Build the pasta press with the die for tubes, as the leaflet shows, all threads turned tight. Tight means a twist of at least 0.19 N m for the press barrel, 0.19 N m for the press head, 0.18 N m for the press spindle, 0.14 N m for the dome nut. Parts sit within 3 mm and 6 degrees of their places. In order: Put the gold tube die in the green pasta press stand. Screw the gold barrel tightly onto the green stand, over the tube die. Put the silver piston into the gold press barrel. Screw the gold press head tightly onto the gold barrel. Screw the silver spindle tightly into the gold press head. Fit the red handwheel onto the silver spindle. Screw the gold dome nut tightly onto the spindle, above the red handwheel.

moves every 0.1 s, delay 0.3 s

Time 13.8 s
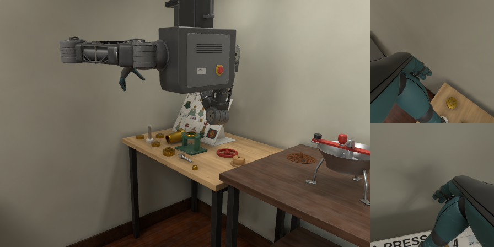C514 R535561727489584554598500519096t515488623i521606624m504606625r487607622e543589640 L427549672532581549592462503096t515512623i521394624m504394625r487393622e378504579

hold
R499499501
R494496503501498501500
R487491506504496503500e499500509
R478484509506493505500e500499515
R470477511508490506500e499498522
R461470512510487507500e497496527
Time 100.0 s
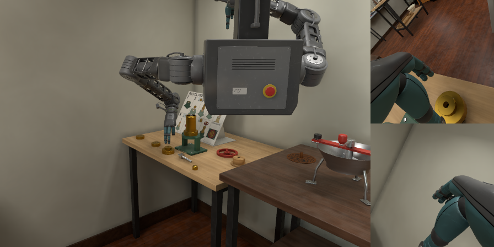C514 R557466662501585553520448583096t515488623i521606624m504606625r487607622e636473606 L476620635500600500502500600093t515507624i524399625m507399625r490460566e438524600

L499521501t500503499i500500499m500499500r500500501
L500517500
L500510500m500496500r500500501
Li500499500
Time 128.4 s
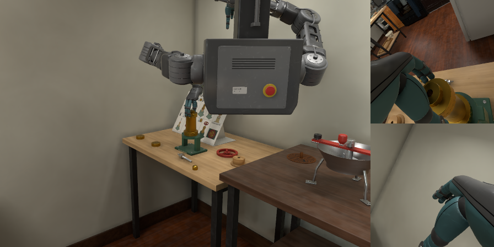C514 R557466662501585553520448583096t515488623i521606624m504606625r487607622e636473606 L508586646500600499529500596078t515500624i523407626m507407625r490460566e458508614

L500500499500450500500
L499500500500449499500
L499500500500449499500
L499500499500449500500e470497464
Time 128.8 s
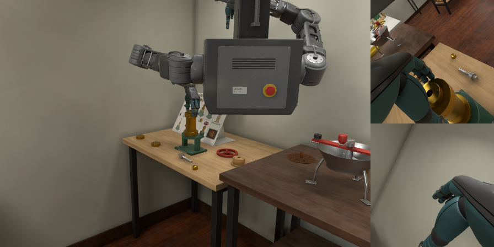C514 R557466662501585553520448583096t515488623i521606624m504606625r487607622e636473606 L508586646500600500455500589078t515500624i523407626m507407625r490460566e446511606

L500500499500450500500
L500500500501451500500
L500500499501456500500
L501500499500463499500e490490479
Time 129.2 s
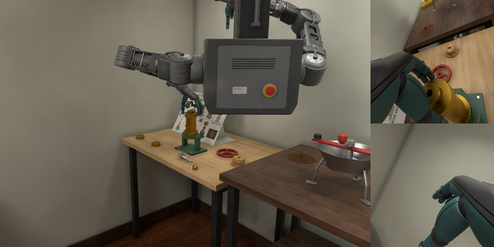C514 R557466662501585553520448583096t515488623i521606624m504606625r487607622e636473606 L507586646500600499405500532078t515500624i523407626m507407625r490460566e432511592

L501500500500468499500
L500500500500473500500e496495490
L501500500500483500500
L501500500
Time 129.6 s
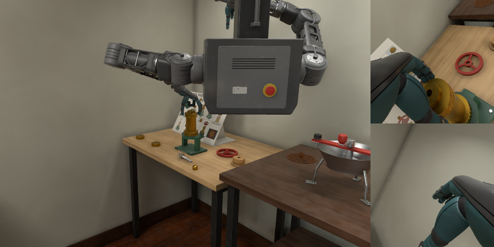C514 R557466662501585553520448583096t515488623i521606624m504606625r487607622e636473606 L507587646500600500405500468078t515500624i523407626m507407625r490460566e425508580

hold
Lt500494500i500505500m500506500
Lt500488500i500511500m500511500
Li500511500
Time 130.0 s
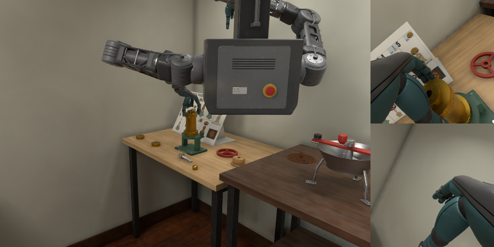C514 R557466662501585553520448583096t515488623i521606624m504606625r487607622e636473606 L508586646500600500417500444078t515500624i523407626m507407625r490460566e424507578

Lt500494500i500502500m500503500
Lt500484499i500504500m500506499r500500498
Lt501473497i499510500m500511498r500500497
L500500500500502500500t501472496i499512499m499513497
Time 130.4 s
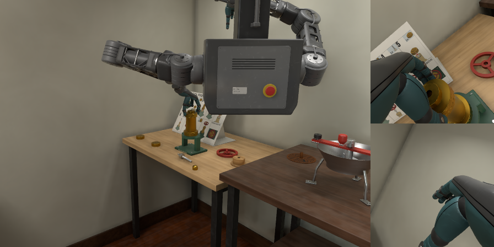C514 R557466662501585553520448583096t515488623i521606624m504606625r487607622e636473606 L507586646500600500417500444064t515493625i524414626m506414626r490460566e424507578

L500500501500513500500t501470495i499515499m499516497r500500497e499509502
L500500501500525500500r500500497e499519505
L500500501500531500500m500516497
L500500501500537500500r500500497e508512518
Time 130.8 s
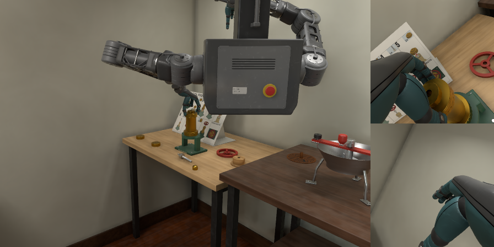C514 R557466662501585553520448583096t515488623i521606624m504606625r487607622e636473606 L507587646500600500415499447062t516491624i523415626m506414625r490460563e424507578

L500500501500543500500
L500500500500548500500
L501500500500552500500r500499498
L501500500500554500500
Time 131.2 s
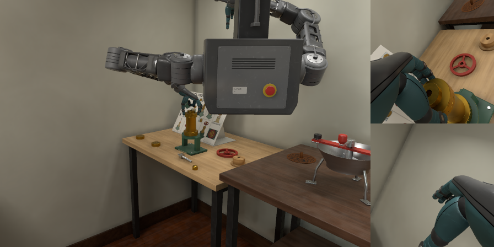C514 R557466662501585553520448583096t515488623i521606624m504606625r487607622e636473606 L507587646500600500400500495061t516491625i524415626m506415625r490460559e425513582

L501500500500555500500
L501500500500555500500t500470495r500499499e536497535
L501500500500555501500
L501500500500555501500
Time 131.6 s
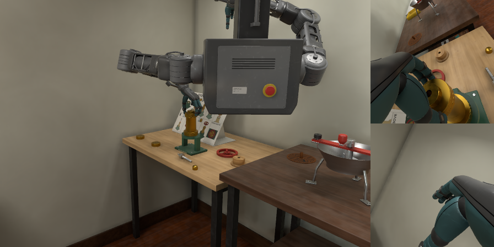C514 R557466662501585553520448583096t515488623i521606624m504606625r487607622e636473606 L507587646501600500425500566061t516491625i524415626m506415625r490459557e435516597

L501500499500555501500r499499499
L501500499500555501500e526492516
L501500499500555501500e525483513
L501500499501555501500e518478507
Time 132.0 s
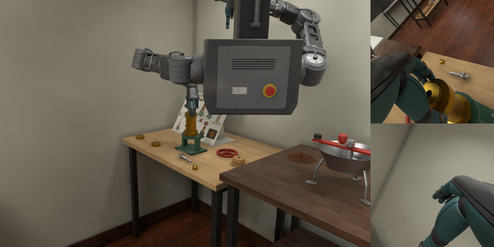C514 R557466662501585553520448583096t515488623i521606624m504606625r487607622e636473606 L507587646501600499497501600061t516491625i524415626m506415625r490458556e450515610

L501500499501555500500
L500500499500555500500e504484499
L500500499501555501500t498470495
L500500499501556501500
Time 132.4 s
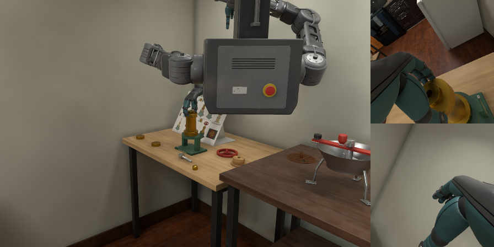C514 R557466662501585553520448583096t515488623i521606624m504606625r487607622e636473606 L507587646501600499570500571061t517492625i524415626m506415625r489457556e459509615

L500500499501556500500
L500500500501547500500t494469495m501514498
L501499502501527500500
Lt490470495m503511498
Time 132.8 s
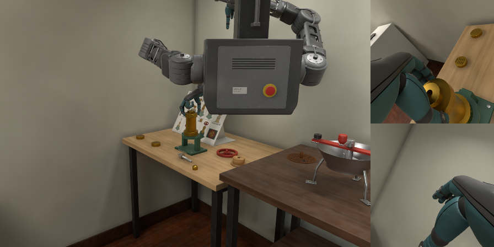C514 R557466662501585553520448583096t515488623i521606624m504606625r487607622e636473606 L507587646500600498600500498061t519491625i523415626m505416625r489457556e459503613

Lt489472495m503513497
hold
Lt488473495i500514499
hold
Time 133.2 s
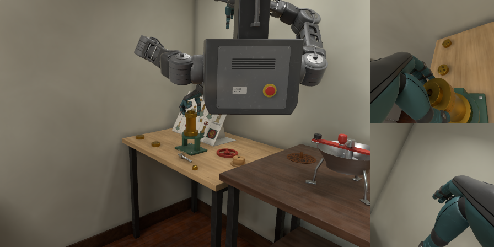C514 R557466662501585553520448583096t515488623i521606624m504606625r487607622e636473606 L507587646500600499594500466061t521491625i523414626m504416626r489457556e454501610

L500499501t487472495
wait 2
Lt487472494
Lt487470494i500514499m502515497
Lt489474496i500512499m502513498
Lt495489499i500505500m501505499
Lt500501500i500499500m500499500
Lt500503500i500497500m500497500
Lt500505500i500495500m500496500
Lt498509500i500491500m500492500r500501504
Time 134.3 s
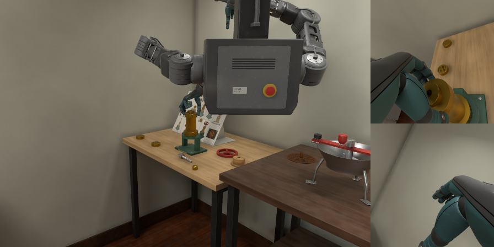C514 R557466662501585553520448583096t515488623i521606624m504606625r487607622e636473606 L507587646500600499594500467062t519492625i523414626m506415625r489457556e454501610

Lt497507500i500494500m500494500r500501505
Lt497503500i500498500r501501505
L500500500r501501505
L500493500t499499500m501500500r501501505
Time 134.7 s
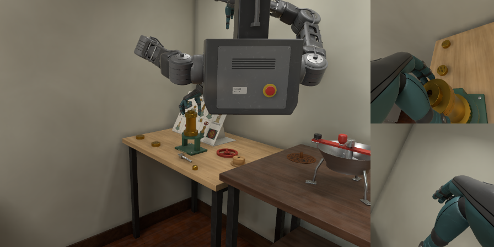C514 R557466662501585553520448583096t515488623i521606624m504606625r487607622e636473606 L507587646500600499594500465076t518499625i523407626m506408626r489458557e454501610

L500483500t499499500r500501504
L500478500r500501503e497486494
L500478501
L500485500
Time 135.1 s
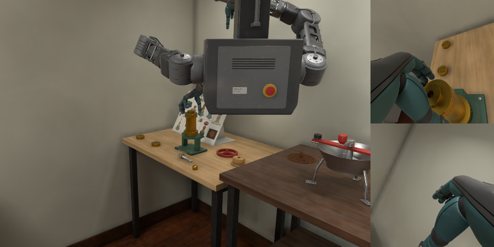C514 R557466662501585553520448583096t515488623i521606624m504606625r487607622e636473606 L507585646500600499594500465079t516500625i523407626m506406625r490459564e454500610

hold
L500499500
hold
hold
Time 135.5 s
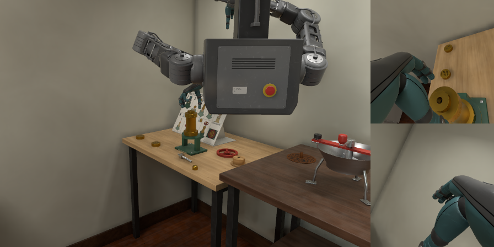C514 R557466662501585553520448583096t515488623i521606624m504606625r487607622e636473606 L507577646500600499594500465078t515500625i523407626m507406625r490460566e453496608

Lt500501500i500499500m499503499
Lt500504500i498495500m498519494
Lt500508499i494491499m498542475
Lt500510498i493490498m500544459
Lt500509498i494493498m503529457
hold
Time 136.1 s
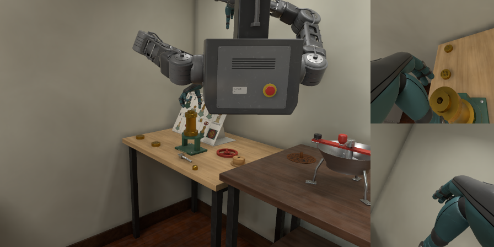C514 R557466662501585553520448583096t515488623i521606624m504606625r487607622e636473606 L507577646500600499594500465077t515502625i522403626m505418622r490460566e453496608

hold
Lm500501496
hold
hold
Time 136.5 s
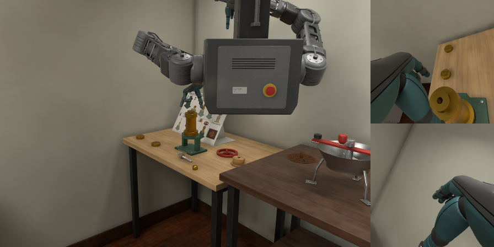C514 R557466662501585553520448583096t515488623i521606624m504606625r487607622e636473606 L507577646500600499594500465072t515512623i515395624m506456576r490460566e453496608

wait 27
L500500500500478500500
L500500500500455500500
L501500500500447500500e522500513
L500500500500446500500e518497509
L500499500500446500500
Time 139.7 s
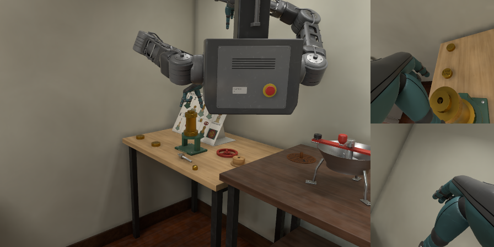C514 R557466662501585553520448583096t515488623i521606624m504606625r487607622e636473606 L507577646500600499597500477072t515513623i515394624m506457574r490460566e454496609

L500501500499446500500
L500500500500446500500e495509500
L499500500500446500500
L499500500500447499500
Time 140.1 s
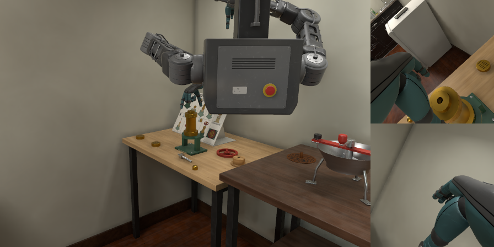C514 R557466662501585553520448583096t515488623i521606624m504606625r487607622e636473606 L508577646500600500584500554072t515513623i515394624m506457574r490460566e461498613

L500500499500447499500
L500500499500446500500
L500500500499446500500
L499500500499447500500
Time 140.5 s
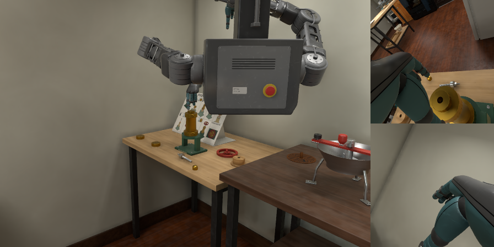C514 R557466662501585553520448583096t515488623i521606624m504606625r487607622e636473606 L508577647501600500519500598072t515513623i515394624m506457574r490460566e456502612

L499500500500447500500
L500500499500446500500
L499499497500449499500t500489502i500510502e468500462
L492496487497463498500t500482502i500518502
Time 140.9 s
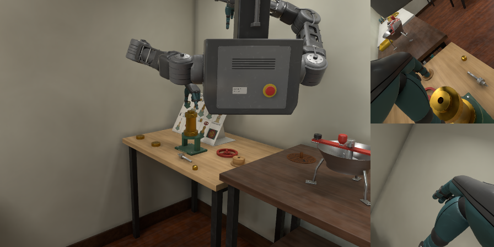C514 R557466662501585553520448583096t515488623i521606624m504606625r487607622e636473606 L508577647500600499442501581072t515513623i515394624m506457574r490460566e443505603

L485493476495478497500t500483501i500517501e471514459
L480492469494484496500t500488500i500512500e471519453
L478492466492484496500t500489500i500509500
L479497468491483496500t500490500i500509500r500500499
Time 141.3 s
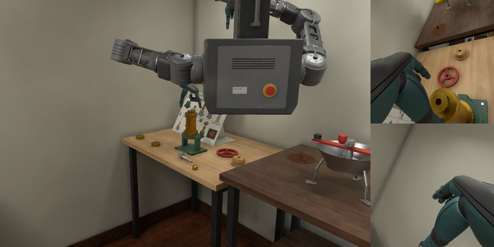C514 R557466662501585553520448583096t515488623i521606624m504606625r487607622e636473606 L506576644501600498403502524059t515504624i515404625m506457574r490460566e430505587

L482504472491483496500t500495500i500504500r499500500
L485513477491484497500t500490499i500509499m500500499r500500499
L488521482491484497500t500501500i500499500m500499500r500500501
L491529488490484498500
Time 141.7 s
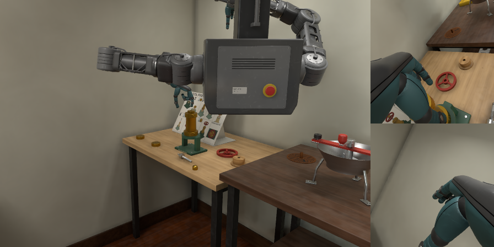C514 R557466662501585553520448583096t515488623i521606624m504606625r487607622e636473606 L498573630509599489400509498035t515488624i515419625m506457574r490460566e419514567

L493537492490484498500m500500501
L495542495490484499500t500502500
L496544497490484499500
L497545497490484499500
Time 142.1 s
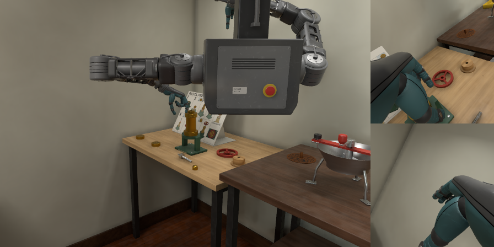C514 R557466662501585553520448583096t515488623i521606624m504606625r487607622e636473606 L493581622517596478405511472031t515485624i515421625m506456574r490460566e416521553

L497546497490484499500
Re501500500 L497545496490485499500e502506510
L498543496492487499500
L501539494494491499500
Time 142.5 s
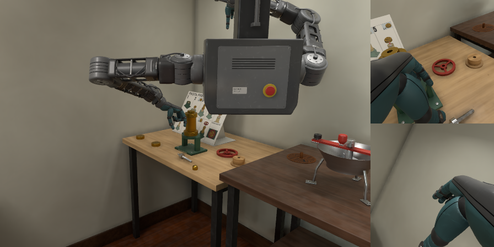C514 R557466662501585553520448583096t515488623i521606624m504606625r487607622e636473606 L491600619526591469415506448034t515487624i515420625m506457574r490460566e416523553

L503528494498496500500
L503514497
hold
hold
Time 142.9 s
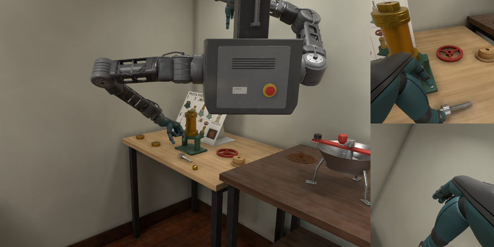C514 R557466662501585553520448583096t515488623i521606624m504606625r487607622e636473606 L491618617534587463425500433034t515487624i515420625m506457574r490460566e417526559

hold
L502512497t500495500i500504500r500500499
L505523495t501481498i501518498m500500498r500500498
L506526494t500493500i500507500m500500499r500500499
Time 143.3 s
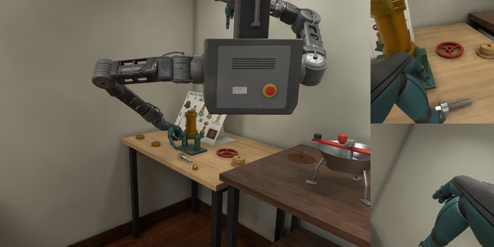C514 R557466662501585553520448583096t515488623i521606624m504606625r487607622e636473606 L492622616534587463426500433034t515487624i515420625m506457574r490460566e417527560

L506523494t501478495i502521495m500500498r500500498
L504520495t499507501i499493501m500500501r500500501
L504515496
L502509497t499514502i499486502
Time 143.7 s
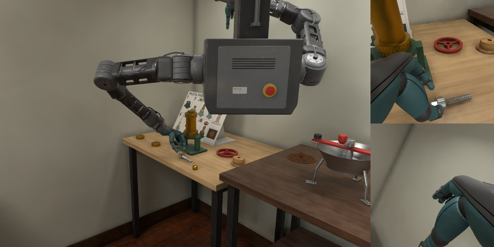C514 R557466662501585553520448583096t515488623i521606624m504606625r487607622e636473606 L494629615534587463426500433016t516475624i516431625m506457573r490460565e418529564

Lt500506500i500494500
L500500501t500502500i500499500
L500500501t500491500i500506500
Lt500486500i500511500
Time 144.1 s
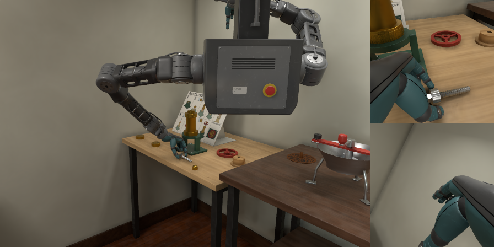C514 R557466662501585553520448583096t515488623i521606624m504606625r487607622e636473606 L495636613534587463426500433024t515480624i515425625m506457574r490460566e420532567

Li500512500
Lt500499500i500504500
Lt501491497i501510497m500500499r500500499
Lt503475490i504525490m500500497r500500497
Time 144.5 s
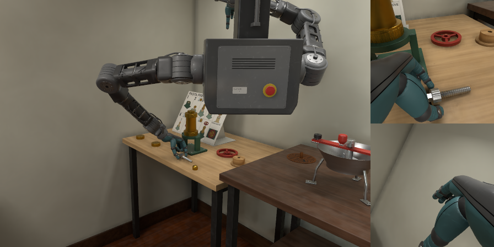C514 R557466662501585553520448583096t515488623i521606624m504606625r487607622e636473606 L495636613534587463426500433018t515476624i515428625m506457574r490460566e420532568

Lt505460481i507536482
Lt505462482m500500497r500500497
L500498500t505462482i508538481m500500497r500500497
L500492500m500500497
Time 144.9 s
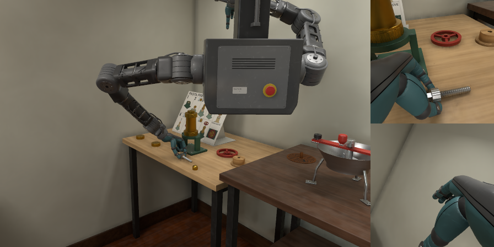C514 R557466662501585553520448583096t515488623i521606624m504606625r487607622e636473606 L495636613534587463426500433011t515471624i515434625m506457573r490460565e420532568

L500486500m500500497r500500497
L500483500
L500483500m500500497r500499497
L500489500
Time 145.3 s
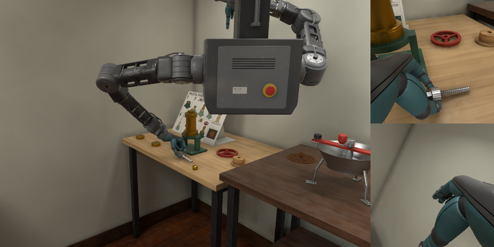C514 R557466662501585553520448583096t515488623i521606624m504606625r487607622e636473606 L495635613533587463426500433009t515470623i515434625m507456569r490460561e419531567

Lt504462481m500500497r500499498
hold
Lm500499498r500499499
hold
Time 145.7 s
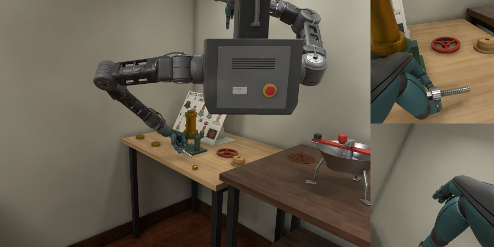C514 R557466662501585553520448583096t515488623i521606624m504606625r487607622e636473606 L495628613533587463426500433009t515470623i515434625m507456566r490459558e418529563

hold
L500487502503502500500i508539480m500499499r500499499
L501473503506504500500
L502467504510507500500
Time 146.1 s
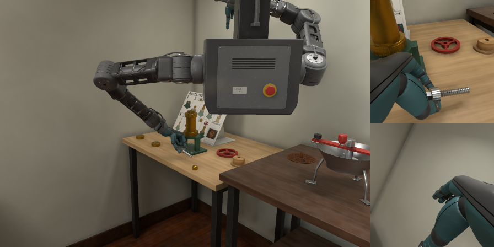C514 R557466662501585553520448583096t515488623i521606624m504606625r487607622e636473606 L495628613533587463426500433009t515469623i515434625m507456563r490458557e418529563

L503467505513509500500
L503467506515510499500
L503467506516510499500
L503467506516510500500
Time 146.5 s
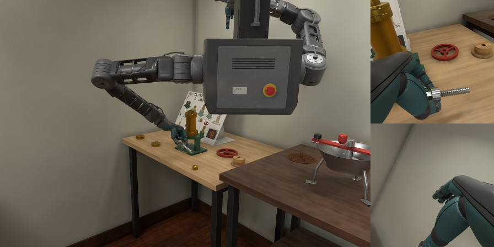C514 R557466662501585553520448583096t515488623i521606624m504606625r487607622e636473606 L495620614531590469422506438010t514469623i515434625m507455563r490457556e417526558

L503467506515510500500
L503468506515511500500
L503468507515510500500
L503469506515510499500
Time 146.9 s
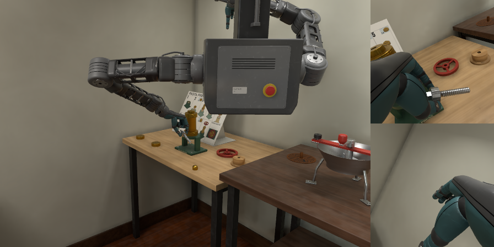C514 R557466662501585553520448583096t515488623i521606624m504606625r487607622e636473606 L497606617528595487414519453010t514469623i515434625m507455563r490457556e415524550

L503469506515510499500
L502469506515510500500
L502469506516510500500
L502469506516510500500
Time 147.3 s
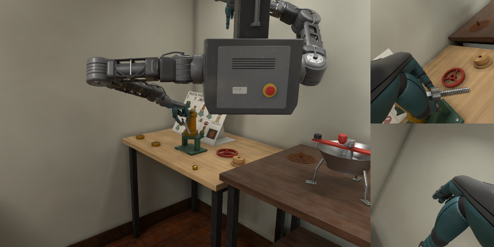C514 R557466662501585553520448583096t515488623i521606624m504606625r487607622e636473606 L498592621528596505408528472010t514469623i515434625m507455563r490457556e415523544

L503469506515510500500
L503469506515510500500
L502470506515510500500
L502471507515510500500
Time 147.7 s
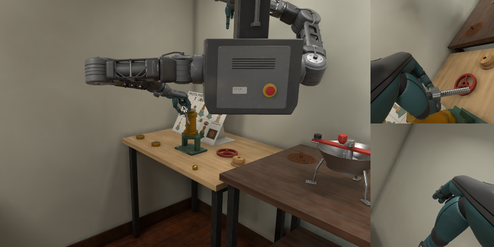C514 R557466662501585553520448583096t515488623i521606624m504606625r487607622e636473606 L499578624530593523405532494010t514469623i515434625m507455563r490457556e415523541

L503472509516510500500
L504476512516510501500
L505481515515509503500
L508488519516508504500
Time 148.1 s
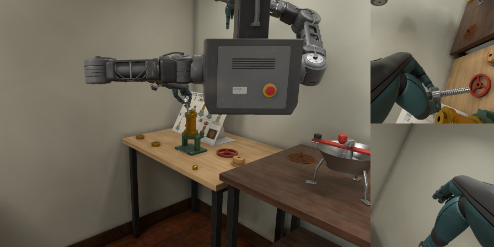C514 R557466662501585553520448583096t515488623i521606624m504606625r487607622e636473606 L500565627534586539406530515010t514469623i515434625m507455563r490457556e415522540

L509493523516507505500
L510497526516507507500
L510501527515506507500
L508509520511504505500
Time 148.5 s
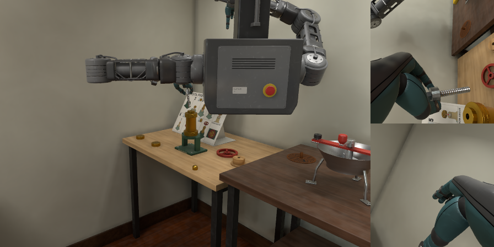C514 R557466662501585553520448583096t515488623i521606624m504606625r487607622e636473606 L503556635538576553409521535010t515469623i515434625m507455563r490457556e415521545

L505516512507502503500
L502515504
L500510501
L499505500
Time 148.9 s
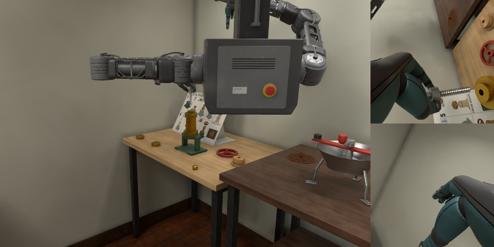C514 R557466662501585553520448583096t515488623i521606624m504606625r487607622e636473606 L507557646536567565411504545010t515469623i515434625m507455563r490457556e416520556

hold
hold
hold
L499503499502500499500
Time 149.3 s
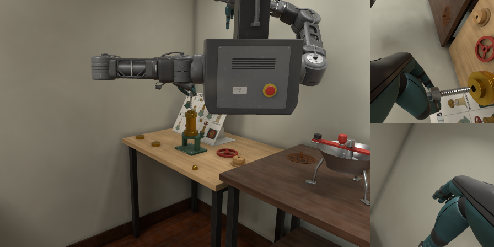C514 R557466662501585553520448583096t515488623i521606624m504606625r487607622e636473606 L507562647536565566411502546010t515469623i515434625m507455563r490457556e416520557

L499507499503500497500
L499506499
hold
hold
